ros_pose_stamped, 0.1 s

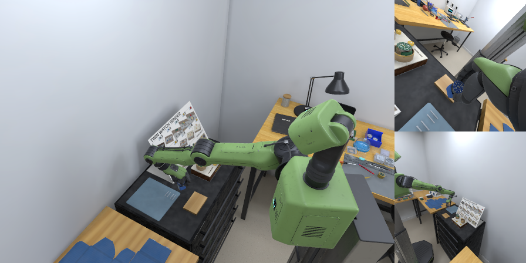R 481 -367 1031, -11 1 -99, -99 13 11, 33, tips 15 23 124, 24 70 125, 6 71 125, -10 43 56. Base. Camera 342 523 2147, 5 -75 -66, -100 -8 2
pose: {position: {x: 0.4806, y: -0.3674, z: 1.0305}, orientation: {x: 0.659, y: -0.750, z: -0.038, w: 0.037}}
gripper: {position: 0.0327}
thumb: {thumb_x: 0.0152, thumb_y: 0.0226, thumb_z: 0.1244}
index: {index_x: 0.0243, index_y: 0.0701, index_z: 0.1253}
middle: {middle_x: 0.0062, middle_y: 0.0706, middle_z: 0.1254}
ring: {ring_x: -0.0099, ring_y: 0.0427, ring_z: 0.0559}
base: {forward: 0.0000, left: 0.0000, turn_left: 0.000}

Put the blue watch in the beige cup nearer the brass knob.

pose: {position: {x: 0.4798, y: -0.3680, z: 1.0309}, orientation: {x: 0.658, y: -0.751, z: -0.039, w: 0.038}}
gripper: {position: 0.0179}
thumb: {thumb_x: 0.0160, thumb_y: 0.0335, thumb_z: 0.1221}
index: {index_x: 0.0235, index_y: 0.0647, index_z: 0.1242}
middle: {middle_x: 0.0061, middle_y: 0.0649, middle_z: 0.1235}
ring: {ring_x: -0.0099, ring_y: 0.0423, ring_z: 0.0561}
base: {forward: 0.0000, left: 0.0000, turn_left: -0.113}
